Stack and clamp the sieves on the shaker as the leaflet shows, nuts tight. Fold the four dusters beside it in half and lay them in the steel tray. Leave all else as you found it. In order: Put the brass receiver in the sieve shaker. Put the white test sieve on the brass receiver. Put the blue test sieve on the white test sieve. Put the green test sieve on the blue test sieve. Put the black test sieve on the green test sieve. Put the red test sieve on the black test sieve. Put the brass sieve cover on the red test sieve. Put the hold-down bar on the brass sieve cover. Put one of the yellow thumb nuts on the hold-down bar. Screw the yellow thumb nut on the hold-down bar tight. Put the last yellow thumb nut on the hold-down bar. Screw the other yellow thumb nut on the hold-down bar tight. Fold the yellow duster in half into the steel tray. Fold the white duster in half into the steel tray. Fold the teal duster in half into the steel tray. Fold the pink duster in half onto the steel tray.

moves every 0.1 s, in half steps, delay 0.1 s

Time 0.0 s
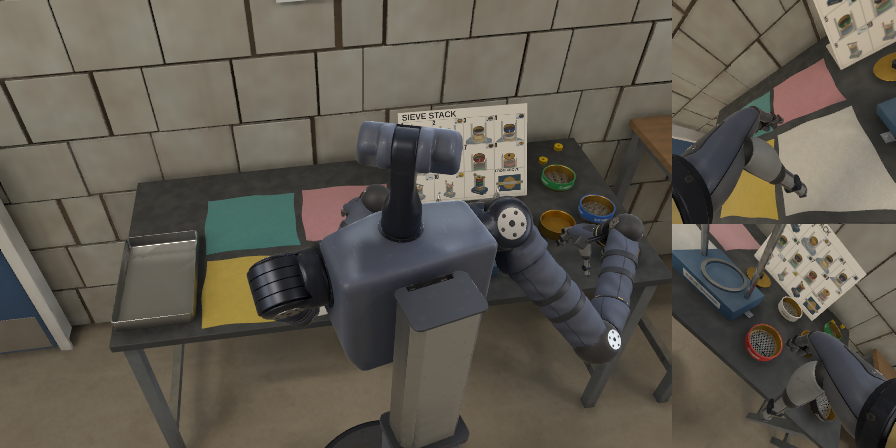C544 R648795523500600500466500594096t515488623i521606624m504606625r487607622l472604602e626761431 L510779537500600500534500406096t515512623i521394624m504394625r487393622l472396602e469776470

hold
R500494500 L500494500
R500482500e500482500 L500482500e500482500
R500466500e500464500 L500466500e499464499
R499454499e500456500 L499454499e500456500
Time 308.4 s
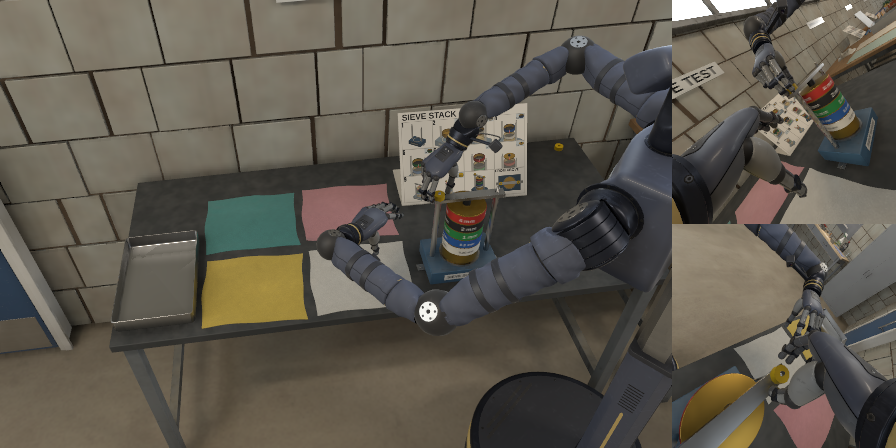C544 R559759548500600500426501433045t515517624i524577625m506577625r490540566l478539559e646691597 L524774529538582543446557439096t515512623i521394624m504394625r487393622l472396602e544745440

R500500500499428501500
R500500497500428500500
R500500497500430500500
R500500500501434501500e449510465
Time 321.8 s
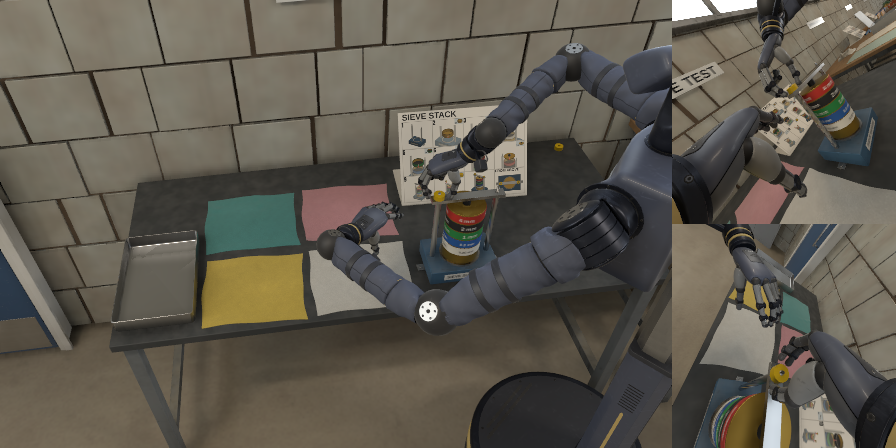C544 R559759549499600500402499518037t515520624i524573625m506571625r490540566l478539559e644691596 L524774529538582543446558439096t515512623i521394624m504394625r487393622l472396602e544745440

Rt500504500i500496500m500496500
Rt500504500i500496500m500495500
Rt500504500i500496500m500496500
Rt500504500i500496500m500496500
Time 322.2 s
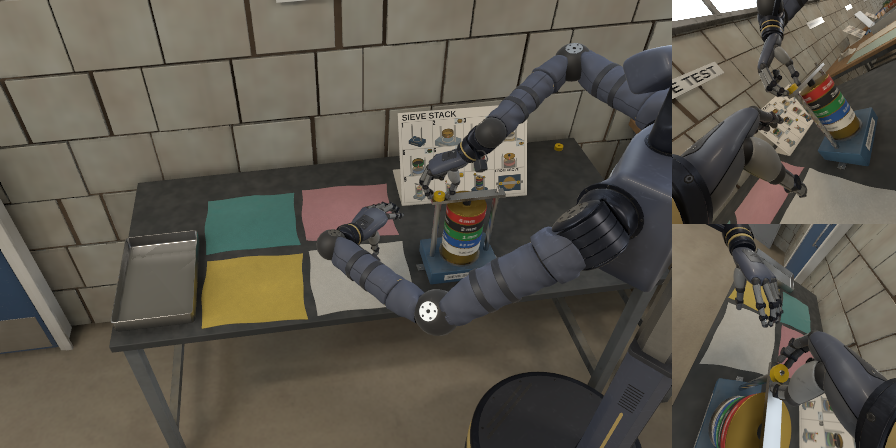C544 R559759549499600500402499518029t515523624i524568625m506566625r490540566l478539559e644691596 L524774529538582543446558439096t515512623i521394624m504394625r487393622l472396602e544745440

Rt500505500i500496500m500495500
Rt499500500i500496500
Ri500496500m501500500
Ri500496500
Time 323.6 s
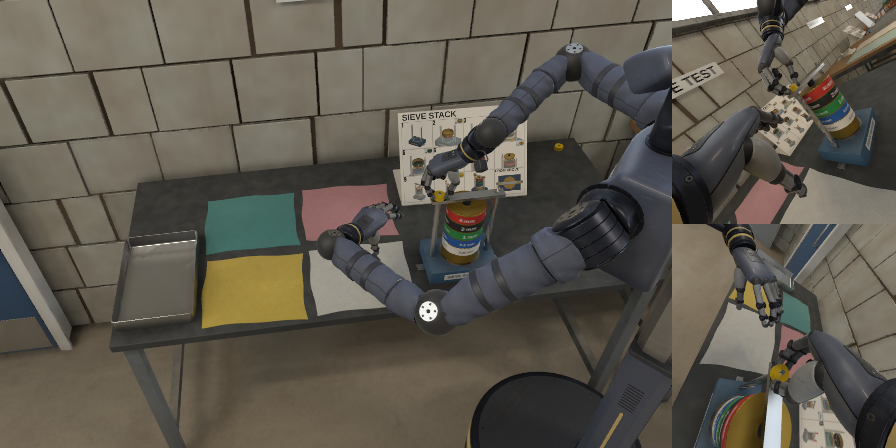C544 R559759549499600500402499518020t516527624i524562625m506562625r491540561l479540555e644691596 L524774529538582543446558439096t515512623i521394624m504394625r487393622l472396602e544745440

R500500500500512500500t501523493i498490497m500489495r500501497l500500498
R500502500500520500500l500501498
R500502500500526500500e481498488
R501502501501530499500t503525492m500487495r499501499l500501499
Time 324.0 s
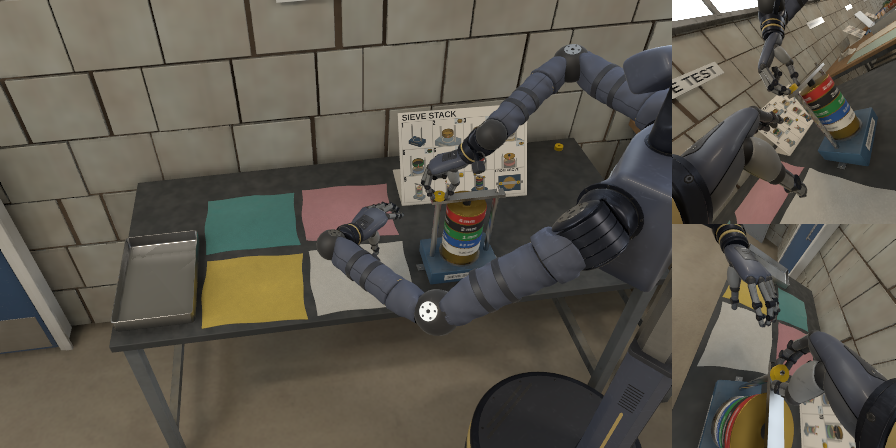C544 R559759548499600500404499529021t514527624i524562625m506563625r491541557l479541552e641691594 L524774529538582543446558439096t515512623i521394624m504394625r487393622l472396602e544745440

R500502503501532499500t505528490i498488496m499485494
R500502503499534499500t507531488i497487495m499483492r499502499
R503502503500534500500t509533487i497487495m498482491
R504502504500532500500
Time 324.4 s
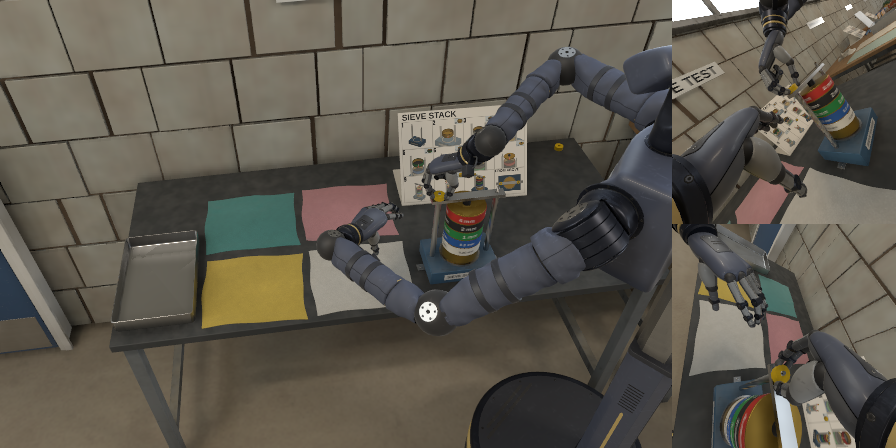C544 R559759548500600500414500551019t509527624i524560624m507564625r490542556l478542551e636692591 L524774529538582543446558439096t515512623i521394624m504394625r487393622l472396602e544745440

R503500506500532500500t512532488m498481491
R504500507500534497500t514532488m499480491e475502482
R505500506500534497500e475500482
R504500504500534500500t517532488e478502482
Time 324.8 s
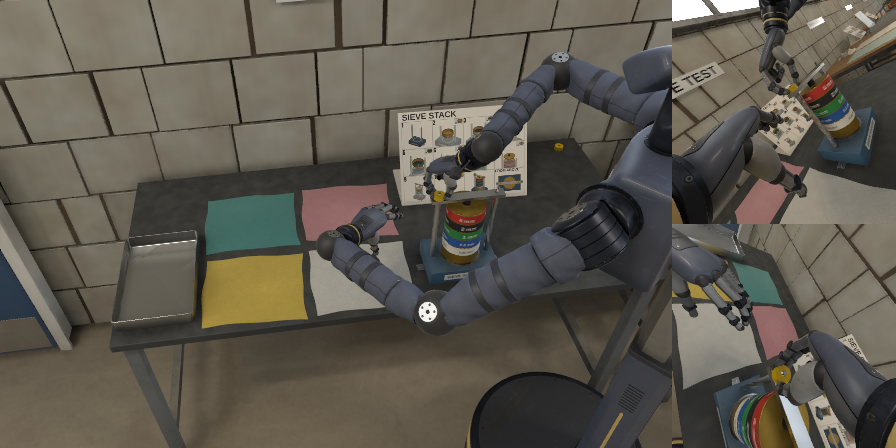C544 R558759548500600500428500570018t507528623i524559624m507564625r490542556l478542551e632693587 L524774529538582543446558439096t515512623i521394624m504394625r487393622l472396602e544744440

R504500504500532500500
R505500506501524499500t519532487m498479490
hold
Rt521532487
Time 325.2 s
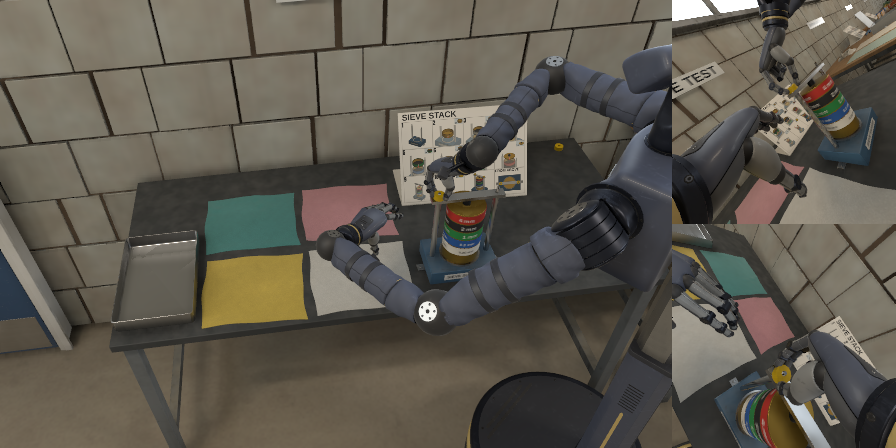C544 R558759548500600501442499581018t506529623i525558624m509565626r490542556l478542551e629694585 L524775529538582543446558439096t515512623i521394624m504394625r487393622l472396602e544744440

hold
R507500505499504499500t522532486i496489495m496478489
Rt523533486
hold
Rt512517496i498494498m496487495
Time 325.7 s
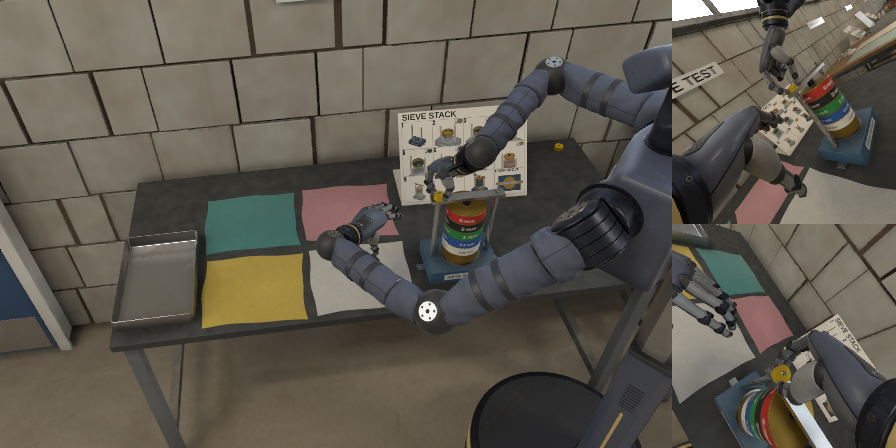C544 R558759548500600500442500582019t509528623i525559624m511566626r490542556l478542551e629694585 L524775529538582543446558439096t515512623i521394624m504394625r487393622l472396602e544744440

Rt498500500i500499500m499499500
Rt498499500i500501500m500501500
R504502504t498498500i500503500m501502500
R504502504500502500500t500497500i500504500m500503500
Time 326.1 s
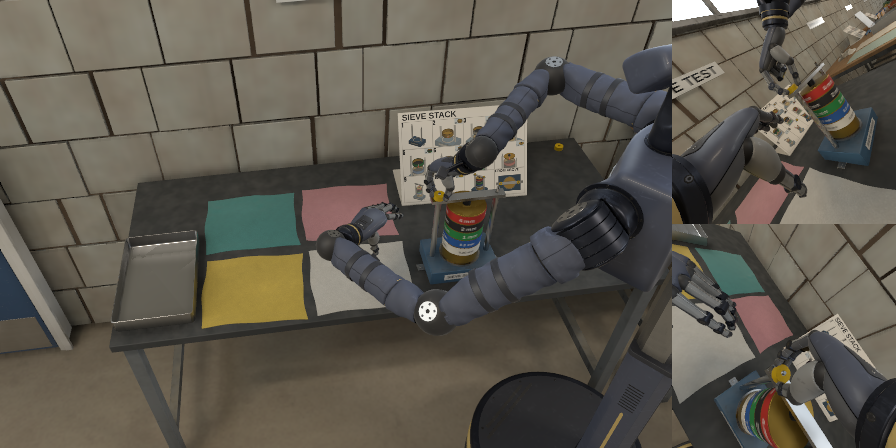C544 R559759548500600500443500582023t507526624i526561625m510567626r490542556l478542551e629694585 L524774529538582543446558439096t515512623i521394624m504394625r487393622l472396602e544744440

Rt502493500i499508500m499507500r500499502l500499502
Rt505489500i500516500m498511499r500497503l500499504
Rt506491500i498515500m497508499r500498506l500499503
Rt505495500i498509500r500499504l501499505
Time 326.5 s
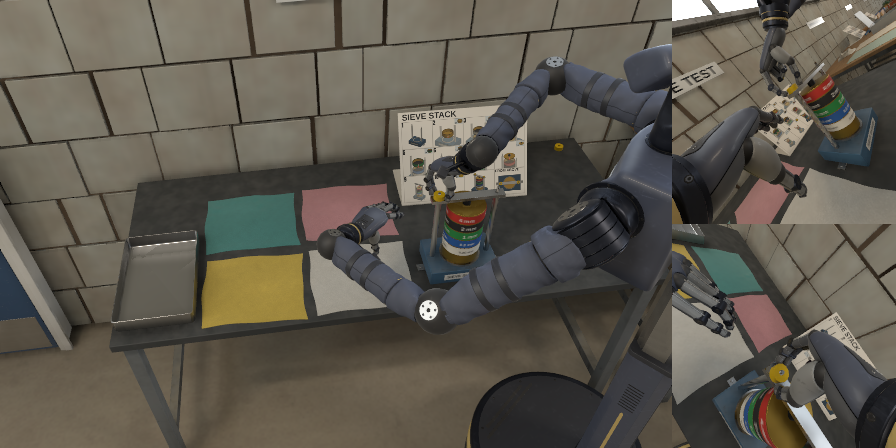C544 R559759549500600500444500583041t510518624i526573625m509576625r490540558l478541554e629694585 L524774529538582543446557439096t515512623i521394624m504394625r487393622l472396602e544744440

Rr500500503
Ri499499501r500500502l501499504
Rt501500501i500499501r500500502
Rm499500500r500500502
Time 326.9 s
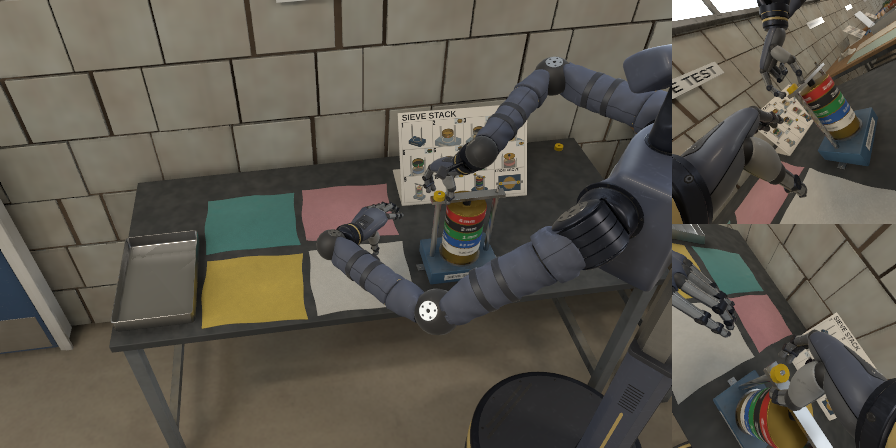C544 R559759549500600500444500583048t514515624i524578625m507578625r490540564l479539559e629694585 L524774529538582543446558439096t515512623i521394624m504394625r487393622l472396602e544744440

Rt501501500r500500502l500500501
Rr500500502
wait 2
R501482501
R501464501
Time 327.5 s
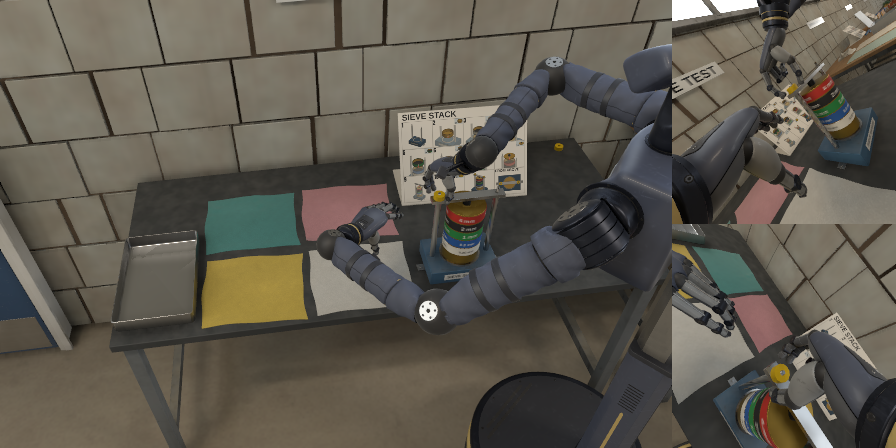C544 R559757549500600500443500582047t515516624i524578626m506578625r490540566l479539560e629694585 L524774529538582543446558439096t515512623i521394624m504394625r487393622l472396602e544744440

R507450507
R516446518e519466515
R535458542500504500500e542466532
R555476564500508500500
